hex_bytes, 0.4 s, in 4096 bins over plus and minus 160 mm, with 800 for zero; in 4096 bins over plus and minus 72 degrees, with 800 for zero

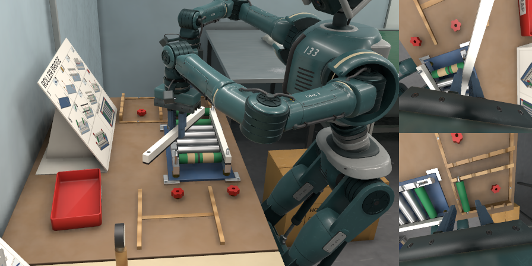R -22 515 1394, 0 100 0, -11 0 99, 44. L -44 518 1017, 0 100 0, -91 0 42, 15. Base. Camera 647, 1 45 89, 100 -3 0

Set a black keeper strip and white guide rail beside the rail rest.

80080080080080080098BAA463B8157FA7F89C8FFF800800800
